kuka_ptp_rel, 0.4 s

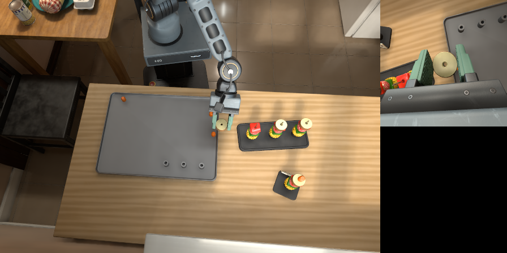R joints -27 22 107 -66 31 -86, 579 162 1044, 69 -18 -70, -25 -97 0, 39. Torso joints 522. Camera 882 50 1865, -35 1 -94, 12 99 -4

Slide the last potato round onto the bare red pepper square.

PTP_REL {A1 -9.28, A2 6.65, A3 -10.38, A4 5.53, A5 2.76, A6 -5.56}
GRIP(32.3)
